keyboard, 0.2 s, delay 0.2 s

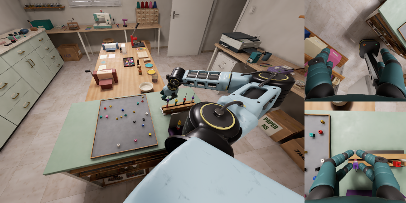R 99 494 520, -9 93 36, 97 0 24, 4, tips 19 -11 131, 19 10 131, -19 16 131, -19 -14 131. L -471 262 -136, 0 100 0, 58 0 81, 112, tips 19 66 131, 19 -66 131, -19 -66 131, -19 66 131. Base. Head -54 46. Camera 620, 0 72 70, 100 0 0

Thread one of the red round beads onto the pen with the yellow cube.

R> a12 r21 w6 e2 z31
